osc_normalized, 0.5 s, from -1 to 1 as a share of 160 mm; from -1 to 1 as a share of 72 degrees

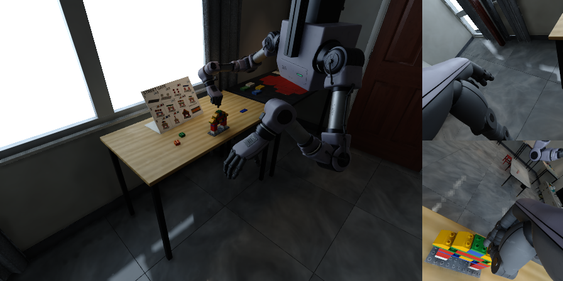R 318 -377 181, -1 0 -100, -35 94 0, 0, tips 21 44 81, 20 46 124, 5 44 75, -11 40 66, -27 37 60. L 460 340 288, 0 0 -100, -100 0 0, 96, tips 15 12 123, 26 -105 124, 5 -106 125, -16 -106 122, -40 -102 103. Base. Camera 725 876 789, -23 -80 -55, -96 29 -1

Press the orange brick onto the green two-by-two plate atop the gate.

[0.000, 0.000, 0.000, 0.000, 0.000, 0.000, -0.98, -0.034, -0.340, 0.236, 0.031, 0.306, -0.008, 0.000, 0.371, 0.291, 0.000, 0.000, 0.000, 0.000, 0.000, 0.000, 0.000, 0.000, 0.000, 0.000, 0.000, 0.000, -1.00, 0.000, 0.000, 0.000, 0.000, 0.000, 0.000, 0.000, 0.000, 0.000, 0.000, 0.000, 0.000, 0.000, 0.000, 0.000, 0.000, 0.000, 0.000]
